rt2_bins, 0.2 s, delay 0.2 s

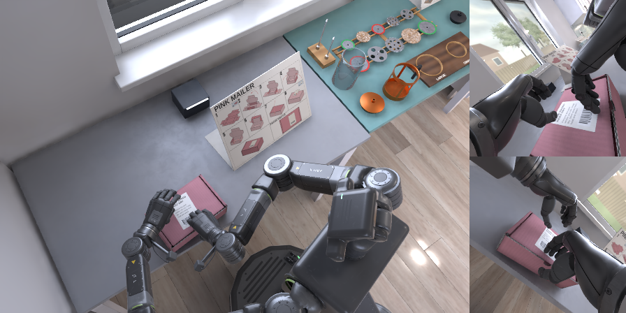R 398 148 89, 24 -5 -97, 96 -13 24, 34, tips 15 22 124, 21 71 126, 4 72 125, -13 72 122, -28 74 109. L 508 145 130, 20 -61 -77, -25 72 -64, 36, tips 15 -22 124, 21 -72 125, 4 -72 126, -12 -73 122, -27 -75 109. Base. Camera 95 399 1428, 26 -36 -89, -75 -66 5

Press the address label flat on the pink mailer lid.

0 128 128 128 128 128 128 164 128 128 128 128 128 128 128 128 128 128 128 128 128 128 128 134 115 122 151 135 128 160 128 128 128 128 128 128 128 128 128 128 128 128 128 128 128 128 128 128
